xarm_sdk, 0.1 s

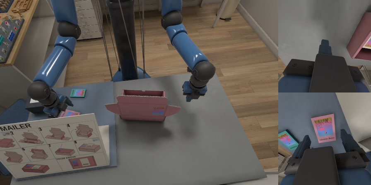R 505 -351 62, 0 0 -100, 93 -37 0, 91. L 524 288 90, 0 0 -100, -19 -98 0, 0. Base. Camera 843 8 761, -50 4 -86, 13 99 -2
right.set_servo_cartesian([505.1, -351.0, 62.4, 179.8, 0.0, 68.1])
right.set_gripper_position(820)
left.set_servo_cartesian([524.3, 287.8, 89.8, -180.0, 0.0, -11.1])
left.set_gripper_position(0)
base.move(0.0, 0.0, 0.0)

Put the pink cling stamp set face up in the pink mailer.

right.set_servo_cartesian([505.3, -351.0, 60.1, 179.8, 0.0, 68.0])
left.set_servo_cartesian([524.5, 287.6, 89.8, -180.0, 0.0, -11.1])
left.set_gripper_position(2)
base.move(0.1, 0.2, 0.0)
